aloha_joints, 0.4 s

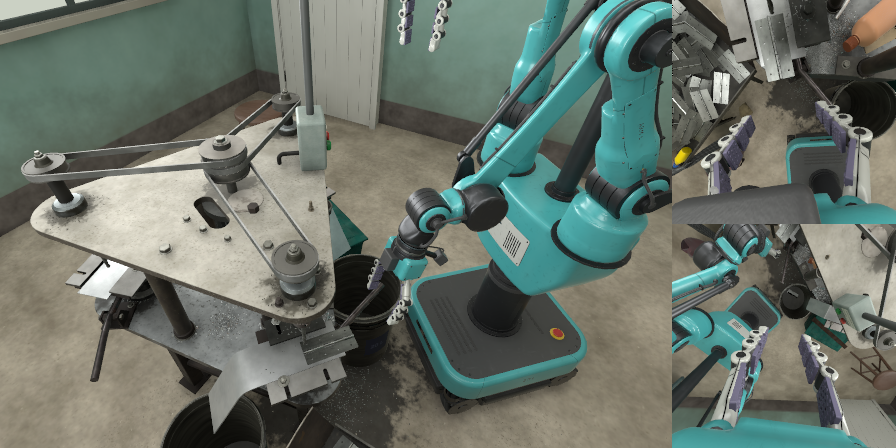R joints -19 9 58 0 90 -17, 443 -34 1242, 0 0 -100, 59 -81 0, 48. L joints 0 30 148 -2 74 8, 552 184 758, 27 3 -96, 12 -99 0, 90. Torso joints 32. Camera 774 647 1458, -18 -71 -68, -97 24 0
[-0.007, 0.531, 2.591, -0.037, 1.292, 0.135, 0.77, -0.339, 0.158, 1.019, -0.005, 1.567, -0.293, 0.41, 0.032]

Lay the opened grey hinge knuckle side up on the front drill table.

done
